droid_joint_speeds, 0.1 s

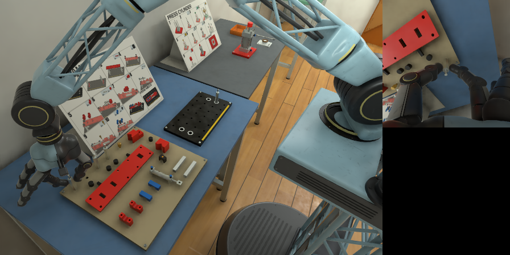R joints -31 56 20 80 -22 47 -10, 635 544 916, 0 1 -100, 38 92 1, 14, tips 0 -20 175, 30 123 158, 0 17 178, -30 123 158. Torso joints 584. Camera 109 683 1547, 42 -60 -68, -79 -61 5

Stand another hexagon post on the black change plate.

[0.00, 0.00, 0.00, 0.00, 0.00, 0.00, 0.00, 1.00, 0.000, 0.019, -0.001, 0.000, 0.000, 0.000, 0.000, -0.014, -0.002, 0.000, 0.000, 0.000, 0.000]
